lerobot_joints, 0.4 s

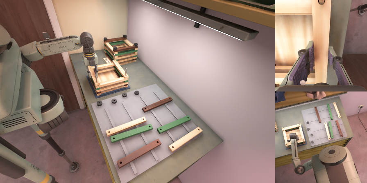R joints -111 106 71 115 -113 -99 82, 489 310 115, 0 0 -100, -100 1 0, 29. Torso joints 618. Base. Camera 357 -448 674, 41 59 -69, 87 -49 10
{"j1.pos": -110.9, "j2.pos": 106.4, "j3.pos": 71.2, "j4.pos": 115.1, "j5.pos": -112.9, "j6.pos": -99.2, "j7.pos": 81.6, "grip.pos": 24, "t1.pos": 618.3, "forward.pos": 0.0, "left.pos": 0.0, "turn_left.pos": 0.0}

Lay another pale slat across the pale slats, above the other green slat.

{"j1.pos": -111.1, "j2.pos": 106.4, "j3.pos": 71.9, "j4.pos": 115.5, "j5.pos": -112.7, "j6.pos": -98.4, "j7.pos": 81.7, "grip.pos": 32, "t1.pos": 618.0, "forward.pos": -0.1, "left.pos": -0.1, "turn_left.pos": 0.0}
